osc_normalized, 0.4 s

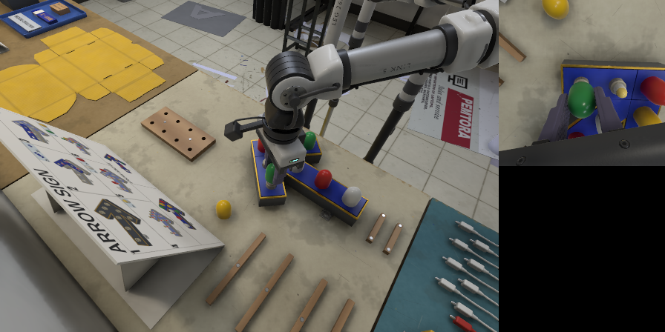R 732 43 91, -1 0 -100, -48 -88 0, 32. Base. Camera 1030 203 548, -48 -36 -80, -64 77 4

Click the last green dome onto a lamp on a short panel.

[0.000, 0.001, -0.136, 0.000, 0.000, 0.000, 0.61, 0.000, 0.000, 0.000]
